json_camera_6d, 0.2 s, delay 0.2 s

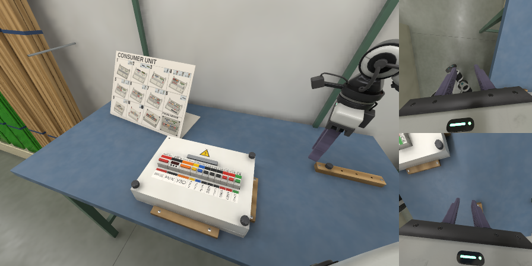R 345 55 472, -1 75 66, 64 -50 58, 36. L -424 174 271, 0 75 67, 9 -66 74, 55. Base. Camera 473, 0 -75 -67
{"right": {"position": [0.345, 0.055, 0.472], "rotation": [-0.765, -0.433, 0.477, 0.644, -0.503, 0.577], "gripper": 0.036}, "left": {"position": [-0.424, 0.174, 0.271], "rotation": [-0.996, -0.056, 0.064, 0.085, -0.663, 0.744], "gripper": 0.055}, "base": [0.000, 0.000, 0.000]}

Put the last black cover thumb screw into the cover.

{"right": {"position": [0.429, 0.065, 0.500], "rotation": [-0.933, -0.240, 0.269, 0.360, -0.618, 0.699], "gripper": 0.036}, "left": {"position": [-0.424, 0.174, 0.271], "rotation": [-0.996, -0.057, 0.063, 0.085, -0.663, 0.744], "gripper": 0.055}, "base": [0.000, 0.000, 0.000]}
